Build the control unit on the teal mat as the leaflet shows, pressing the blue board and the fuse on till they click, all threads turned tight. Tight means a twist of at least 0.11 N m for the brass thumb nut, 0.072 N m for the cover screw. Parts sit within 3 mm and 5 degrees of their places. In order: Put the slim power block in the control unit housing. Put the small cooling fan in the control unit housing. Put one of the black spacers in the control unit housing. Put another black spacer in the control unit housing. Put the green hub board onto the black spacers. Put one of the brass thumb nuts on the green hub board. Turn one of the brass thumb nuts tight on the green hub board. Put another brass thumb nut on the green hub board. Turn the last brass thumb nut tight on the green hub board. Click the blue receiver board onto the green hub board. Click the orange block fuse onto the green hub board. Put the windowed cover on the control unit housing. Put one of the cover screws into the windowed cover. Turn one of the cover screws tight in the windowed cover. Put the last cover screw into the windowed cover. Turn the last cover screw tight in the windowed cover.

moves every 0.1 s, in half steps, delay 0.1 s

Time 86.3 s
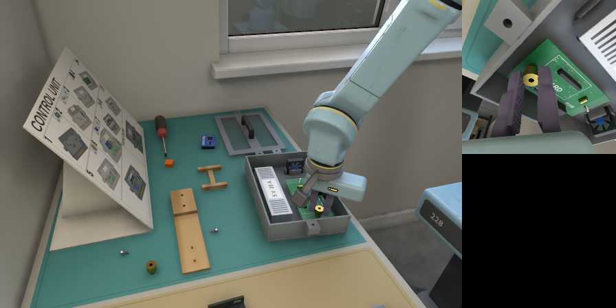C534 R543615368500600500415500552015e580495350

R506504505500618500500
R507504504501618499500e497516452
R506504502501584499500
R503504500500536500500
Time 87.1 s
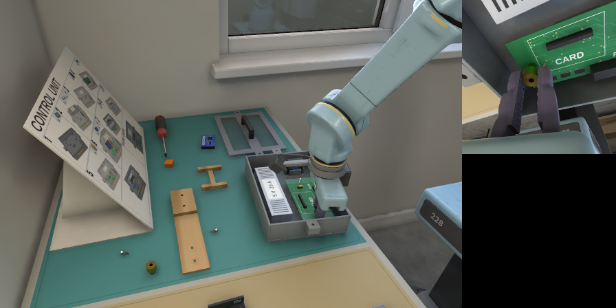C534 R545615369500600500502500600015e580498338

R495504506500454500500
R492500500500412500500
R490498496500394500500
R491500495499390501500
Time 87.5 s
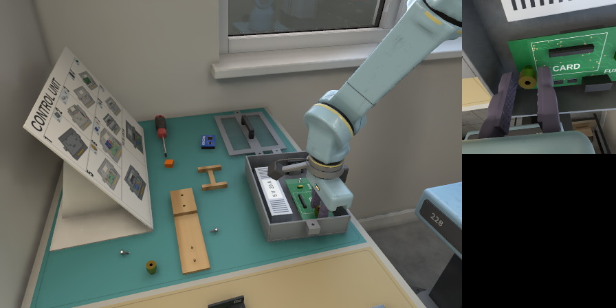C534 R544616370500600500479500598025e579497342

R494500492499392501500
R494500492500392500500
R495500490500392500500
R497500489500392500500
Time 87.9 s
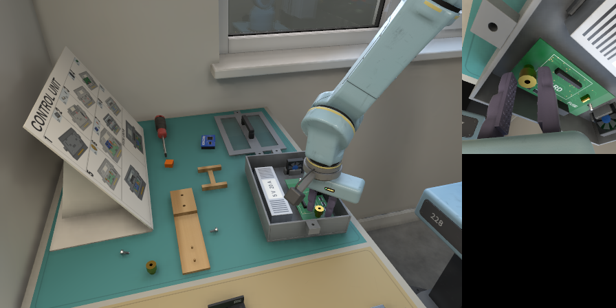C534 R542616368500600500409500541025e580495351

R499498489500390500500
R502500489500392500500
R506500490499392499500
R508500491499394499500
